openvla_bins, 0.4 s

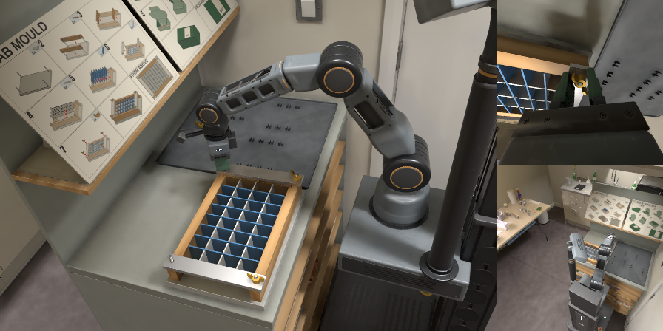R -73 -9 1319, 10 73 67, -9 -67 74, 24. Base. Camera 968, -10 -74 -67

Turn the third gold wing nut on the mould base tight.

128 128 128 128 128 128 125 128 128 128
